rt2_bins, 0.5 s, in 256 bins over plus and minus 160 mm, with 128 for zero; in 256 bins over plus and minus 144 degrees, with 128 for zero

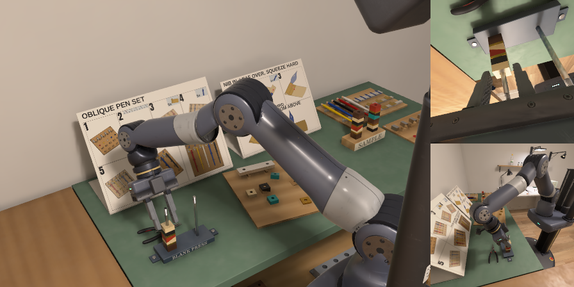R 522 217 99, -53 6 -85, -12 -99 1, 36. Base. Camera -283 668 876, 68 -52 -52, -63 -78 -4

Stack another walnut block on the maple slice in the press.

0 150 92 133 128 128 130 171 128 128 128
